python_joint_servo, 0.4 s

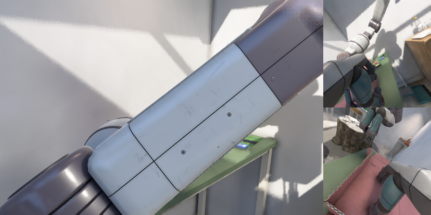R joints 69 34 -88 82 103 -53 -66, 622 -33 822, 1 0 -100, -18 98 0, 86, tips 21 5 153, 30 116 154, 6 108 153. L joints 34 51 -55 114 96 -36 -54, 465 33 899, 7 -44 -90, -15 89 -44, 0, tips 24 -27 133, 29 -45 95, 8 -50 80. Torso joints 565. Base. Camera -67 669 1267, 69 -69 -21, -70 -71 3
right.servo_j([1.210, 0.590, -1.533, 1.432, 1.792, -0.922, -1.147])
right.gripper.move(0.086)
right.move_thumb(0.021, 0.005, 0.153)
right.move_index(0.030, 0.116, 0.154)
right.move_middle(0.006, 0.108, 0.153)
left.servo_j([0.587, 0.894, -0.960, 1.997, 1.681, -0.627, -0.941])
left.gripper.move(0.000)
left.move_thumb(0.024, -0.027, 0.133)
left.move_index(0.029, -0.045, 0.095)
left.move_middle(0.008, -0.050, 0.080)
torso.move(0.565)
base.move(0.000, 0.000, 0.000)

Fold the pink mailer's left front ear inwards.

right.servo_j([1.216, 0.573, -1.556, 1.412, 1.759, -0.921, -1.121])
right.gripper.move(0.089)
right.move_thumb(0.021, 0.006, 0.153)
right.move_index(0.030, 0.109, 0.155)
right.move_middle(0.004, 0.120, 0.156)
left.servo_j([0.598, 0.888, -0.955, 1.988, 1.687, -0.637, -0.943])
left.gripper.move(0.001)
left.move_thumb(0.024, -0.028, 0.133)
left.move_index(0.029, -0.047, 0.085)
torso.move(0.564)
